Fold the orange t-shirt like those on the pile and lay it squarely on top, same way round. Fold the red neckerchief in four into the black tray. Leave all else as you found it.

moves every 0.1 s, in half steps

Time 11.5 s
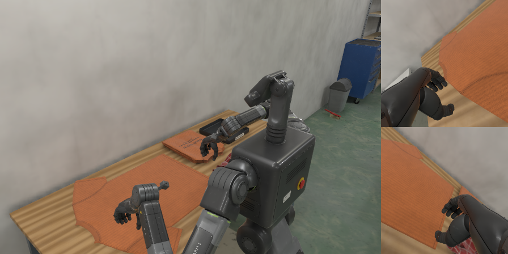C525 R527692566500600500426500567045t515517624i521577625m504577625r488578622l473579609e609635595 L451702463500600500574500433045t515483624i521423625m504423625r488422622l472420609e496690383

R531586539 L549568526
R530588541 L550570527
R528586539 L550570524
R530590538e537528490 L555570520
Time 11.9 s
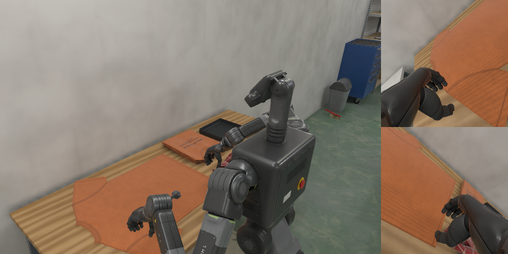C525 R533710574500600500426500567045t515517624i521577625m504577625r488578622l473579609e620643594 L461717468500600500574500433045t515483624i521423625m504423625r488422622l472420609e506696383

R527590535e530526491 L560568515
R524590535e523526492 L565568511
R524588532e517528492 L568568508
R522582529 L565562505
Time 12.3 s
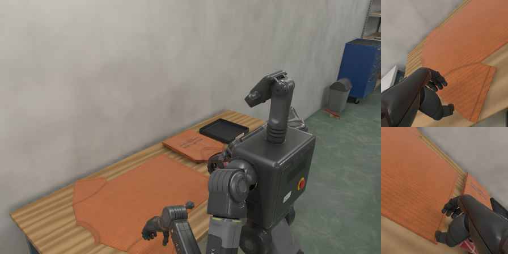C525 R538728581500600500425500567045t515517624i521577625m504577625r488578622l473579609e624648592 L475730470500600500574500433045t515483624i521423625m504423625r488422622l472420609e521700383

R518568525 L554550505
R512550519 L538536503
R505524509 L518520502
R500508503 L506508500
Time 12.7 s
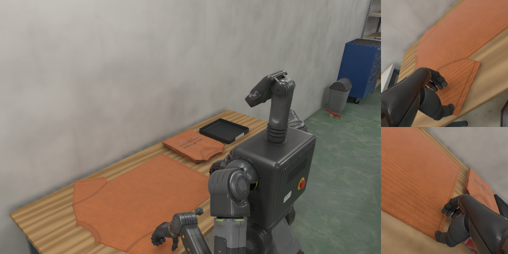C525 R541737584500600500425500567045t515517624i521577625m504577625r488578622l473579609e626652591 L482737470500600500574501433045t515483624i521423625m504423625r488422622l472420609e530700382

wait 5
R497498500 L497498500
hold
hold
R497498500 L497500500
hold
hold
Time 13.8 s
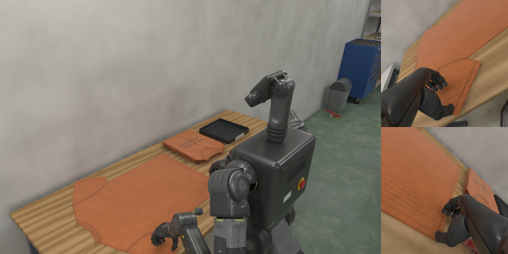C525 R541737584500600500426500567045t515517624i521577625m504577625r488578622l473579609e625652591 L481737470500600500574500433045t515483624i521423625m504423625r488422622l472420609e530700382

R497506500 L497506500
R497512500 L497512500
R496516498499500499500 L499516501499498499500
R496514498 L499516501
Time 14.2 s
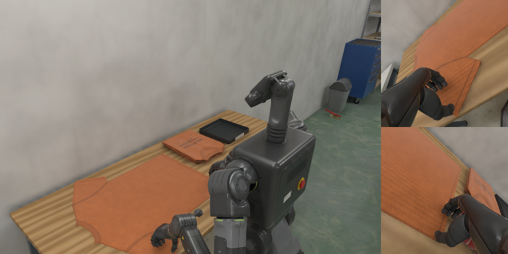C525 R540739584500600500426500567045t515517624i521577625m504577625r488578622l473579609e624653591 L481739470500600500574500433045t515483624i521423625m504423625r488422622l472420609e531700382

R496514498 L499516501
R496514501 L497516500
hold
R497504500
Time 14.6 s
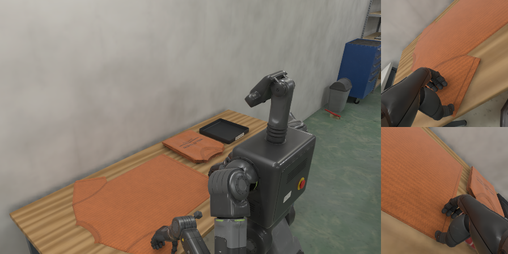C525 R540742584500600500426500567045t515517624i521577625m504577625r488578622l473579609e623655591 L481742470500600500575500434045t515483624i521423625m504423625r488422622l472420609e532700383

hold
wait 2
L499502501
R500502500 L499504501
R500506500 L500506500
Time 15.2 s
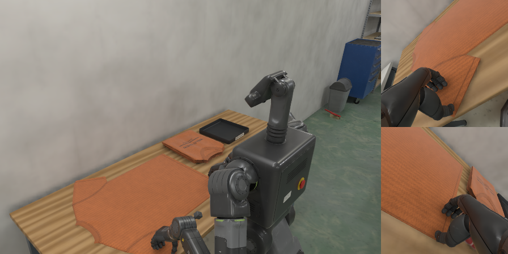C525 R540742584500600500426500567045t515517624i521577625m504577625r488578622l473579609e623655591 L481742470500600500575500434045t515483624i521423625m504423625r488422622l472420609e532700383

R499508501 L499506499
R497506500 L499506499
R497506500 L497506500
R497506500 L497508500
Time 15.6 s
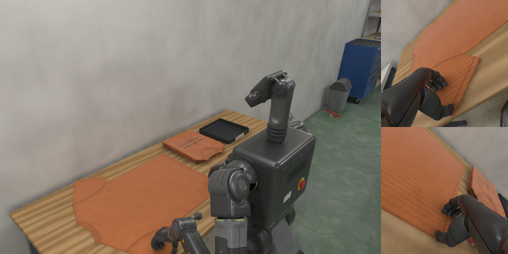C525 R540743584500600500426500567044t515517624i521577625m504577625r488578622l473579609e623656591 L481743470500600500575500434045t515484624i521423625m504424625r488422622l472420609e532700383

R497506500 Lm500499500
R500506500
L499506499m500499501
Lt500499501
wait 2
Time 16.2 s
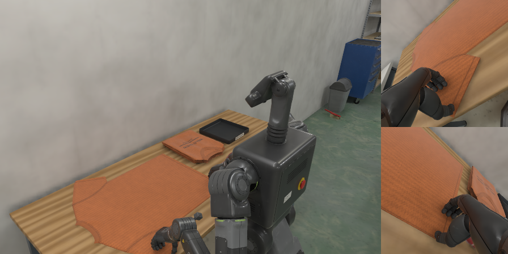C525 R540743584500600500426500567045t515517624i521576625m504576625r488578622l473579609e623656590 L481743470500600500575500434045t515483625i521423625m504423625r488422622l472420609e532700383

hold
Rm500501501
Lt500499500
Rt500500501i501501501
Lt499500499
Lm499499500
Ri500502500
Li500500501
Rt500503499i500497499m500498500r500498500l500497500 L497506500t500498500i500502501m500501501r500502500l500502500
R497506500t500506500i500494500m500495500r500495500l500494500 L496506501t500495500i500505500m500504500r500505500l500505500
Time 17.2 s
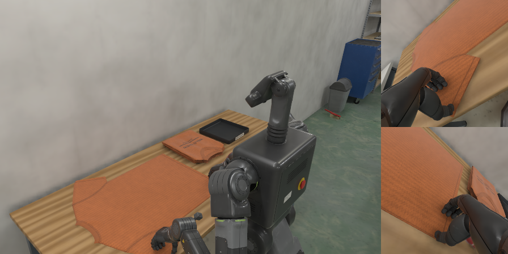C525 R540743584500600500426500567043t515518625i521575625m504576625r488577622l472578609e623656591 L481743470500600500575501434044t515483624i521424626m504424625r488423622l472421609e532700383

R494506503r500495500 L494506503i500506499m500505500r500505500
R496506504t500505500i500495500m500495500r500495500l500494500 L494506503t500496500i500507499m500505500r500505500l500505500
R496506504t500506500i500494500m500495500r500495500l500495500 L494506503t500496500i500505500m500505500r500505500l500505500
R496506504t500506499i500494500m500495500r500495500l500495500 L496506504i500504500m500505500r500505500l500505500
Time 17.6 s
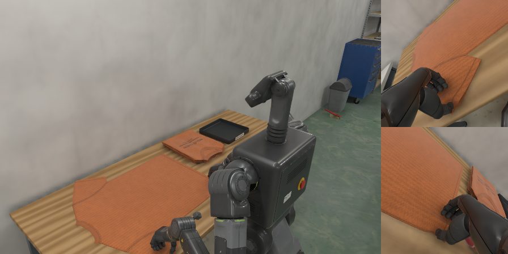C525 R539743584500600500426500567032t515523625i521569626m504569625r488570622l472570609e622656591 L480743471500600500575500434034t515479624i521430625m504430625r488430622l472428609e531701384

R496506504t500506499i500494500m500495500r500495500l500495500 L496506504t500496500i500504500m500505500r500505500l500505500
R496506504t500506500i500494500m500495500r500495500l500495500 L496506504t500496500i500505500m500505500r500505500l500505500
R497506503t500504500i500494500m500495500r500495500l500495500 L494506503t500496500m500505500r500505500l500505500
R497506503t500504500i500494500m500495500r500495500l500495500 L494506503t500495500i500505500m500505500r500505500l500505500
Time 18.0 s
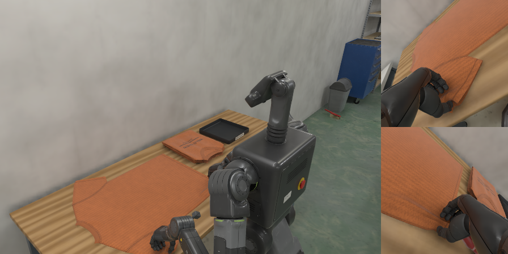C525 R538743585500600500426499567020t515529625i521563626m504564625r488564622l472564609e621656591 L479743472500600500575500434025t515475624i521435625m504436625r488436622l472434609e530702384

R497506503499500499500t500505500i500493500m500495500r500495500l500495500 L494506503t500495500i500505500m500505500r500505500l500505500
R496508504t500505500i500493500m500495500r500495500l500495500 L494506503t500495500i500505500m500505500r500505500l500506500
R497508503t500505500i500493499m500495500r500494500l500495500 L494506503t500495500i500505500m500505500r500505500l500506500
R497506503t500506500i500492499m500495500r500494500l500495500 L494506505t500495500i500505500m500505500r500505500l500506500
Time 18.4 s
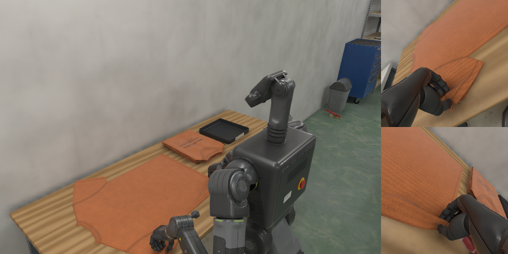C525 R537743586499600500426499567009t515533625i521556626m504558625r488558622l472558609e621656591 L478743473500600500575500434015t514471624i521440625m504441625r488442622l472441609e529702385

R497506503t500506500i500493499m500495500r500494500l500495500 L494508505t500495500i500505500m500505500r500505500l500506500
R496508504t500507499i500494499m500495500r500494500l501495500 L493506504t501494500i500505500m500505500r500505500l500506500
R496508504t500509499i500493499m500495500r500494500l501495500 L494506503t501494500i500505500m500505500r500506500l501506500
Rt500504499m500494500r500494500l500495500 Lt501494500i500506500m500505500r500506500l501505500
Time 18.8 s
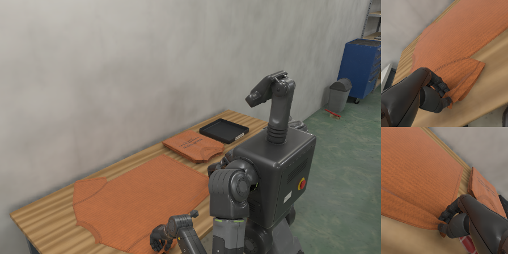C525 R536743587500600500425500567002t514535626i521551626m504553626r488550622l473552609e620656591 L477743473500600500575500434004t515466625i521446626m504447625r488449622l472449610e528703386

R500506503m500494500 Lt500494500i500506500m500505500r500505500
Rt502511497i499495498m500498499l500498500 Lt500493500i500507499m500506500
Rt503527491i498489496m500496497 Lt500495499i500504499m500503500
Rt506541481i498482491m501492494 Lt502482494i499510496m501505497
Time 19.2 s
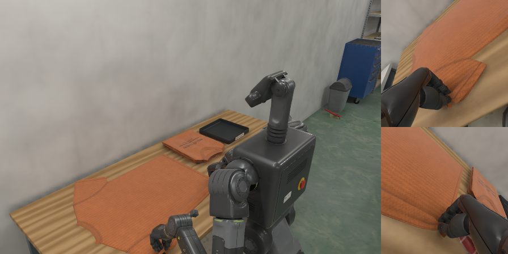C525 R536743587500600500425500567000t513535626i520550625m504551626r488547622l472549609e620656591 L477743474500600500575500434000t514464626i521450626m503450626r488453622l473451609e528703386

Rt507545476i498479489m501490494 Lt504468485i498517492m501509495
Rm501489494 Lt506457477i497523488m502512493
Ri498477488
R500506500t507542477 Lt506460478
hold
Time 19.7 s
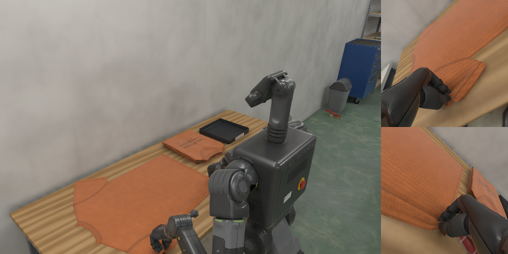C525 R536743587500600500425500567000t513538625i521550626m504551625r488547622l472549609e620656591 L478743473500600500575500434000t515460625i522450626m502453625r488453622l473451609e528703386

hold
R500502503 L493494504
R498498504 L487482509i496524488
R497494506 L480464519
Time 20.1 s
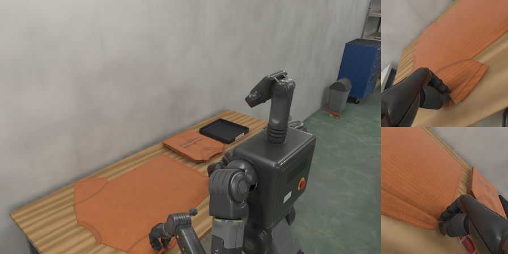C525 R536743587500600500426500567000t513538625i521550626m504551626r488547622l472549609e620656591 L476741475500600500575499434000t515460625i522450626m502453625r488453622l473451609e527703387

R494488508 L477452522t506461478
R493484507 L471444525t506460478m503510495
R491482508 L469442526
R490482507497500497500 L467444529499502499500
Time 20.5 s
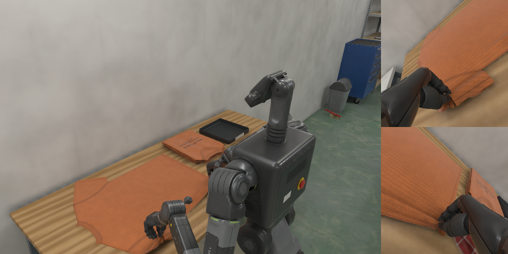C525 R534740589500600500426501567000t513539625i521550626m504551626r488547622l472549609e620654591 L471730480500600500575500434000t515460625i522450625m502453625r488453622l473451609e518706393

R490484510496500496500 L465446530497502497500m503511494
R488484508496500496500 L464448531496500496500
R488486508496500496500 L464448534
R488486508 L462448536497500497500
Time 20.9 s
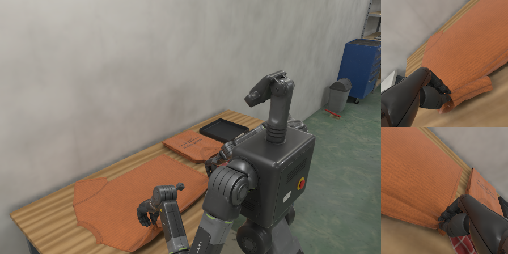C525 R532737590503600497426505567000t513539625i521550626m503551626r488547622l472549609e618652592 L463719486502600498575497433000t515460625i522450626m503453625r488453622l473451609e506707405

R488486511496500496500 L459452535497500497500
R490486512496500496500 L459458535496500496500
R487486512495500494500 L459462538496500496500
R485488511496500493500 L456464538496500496500
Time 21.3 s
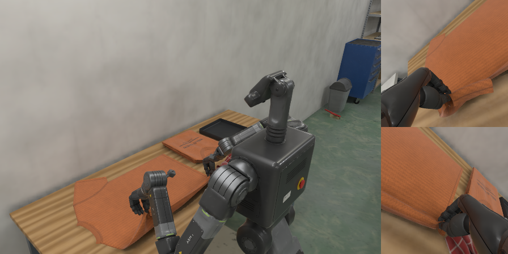C525 R530735592507600493426510566000t513539625i521550626m503551626r488547622l472549609e616650593 L455711494505600495574492434000t515460625i522450626m503453625r488453622l473451609e494706417

R485488511495500491500 L453464541496500496500
R487488512493500493500e477482505 L455468540496500496500
R487488512495500494500 L458472540497500497500
R488490511496500496500 L465480530499500499500
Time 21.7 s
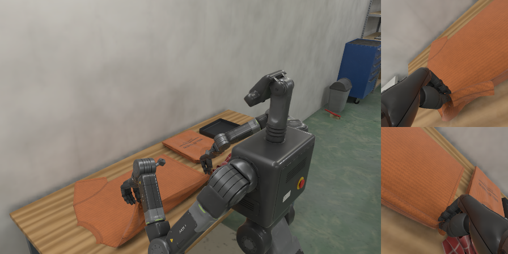C525 R527733595512599489427516566000t513539625i521550626m504551626r488547622l472549609e611647594 L446705502508599492574488434000t515460625i522450626m503453625r488453622l473451609e484701430

R493494507496500496500 L474486522499500499500
R496494504 L487492509
R499496499
hold
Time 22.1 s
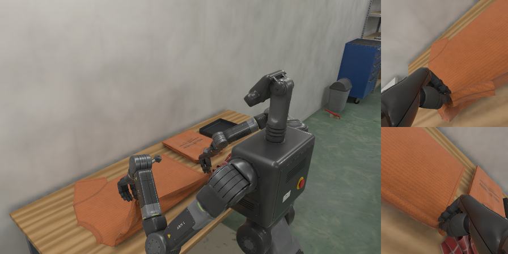C525 R526732596513598488427518566000t513539625i521550626m504551626r488547622l472549609e610647594 L443704504509599491574487434000t515460625i522450626m503453625r488453622l473451609e481699433

L501498499
hold
hold
hold
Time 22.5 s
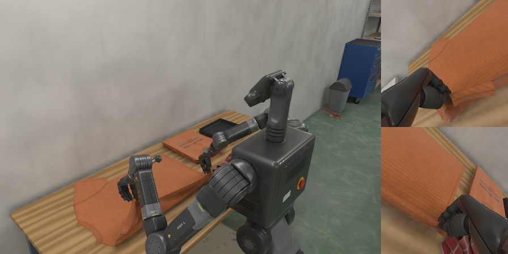C525 R526732596513598488427518566000t513539625i521550626m504551626r488547622l472549609e609647594 L443704504509599491574488434000t515460625i522450626m503453625r488453622l473451609e481699434

R503498497 L503496497
hold
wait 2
R501498499
hold
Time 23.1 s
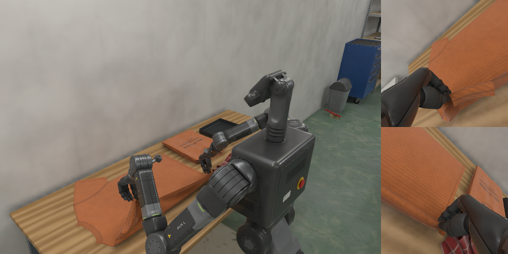C525 R526732596513598488427518566000t513539625i521550626m503551626r488547622l472549609e610647594 L444704504509599492574488434000t515460625i522450626m503453625r488453622l473451609e481699433

hold
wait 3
R500496500 L491502505499500499500
R496498501499500499500 L481508515
R490498507496500496500 L469516526499500499500
